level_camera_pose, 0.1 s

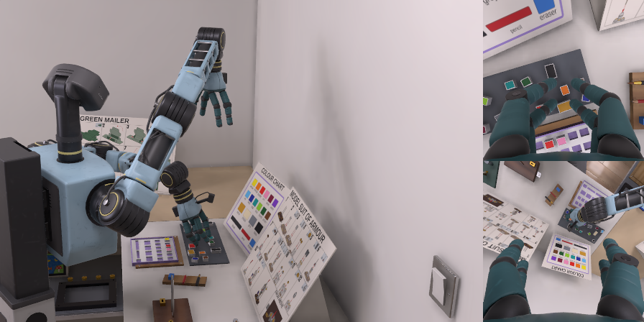R -77 468 1845, 0 100 0, -63 0 78, 112, tips 19 -66 131, 19 66 131, -19 66 131, -19 -66 131. L -103 867 1888, 39 92 -4, -11 1 -99, 19, tips 19 18 131, 19 -17 131, -19 -17 131, -19 18 131. Base. Camera 931, 1 31 95, 100 -2 0
R481617711500600500437500578112t500500500i500500500m500500500r500500500 L474717722539592496489501401019t500500500i500500500m500500500r500500500 B500500500

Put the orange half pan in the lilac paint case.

L480721722535593508521500402019
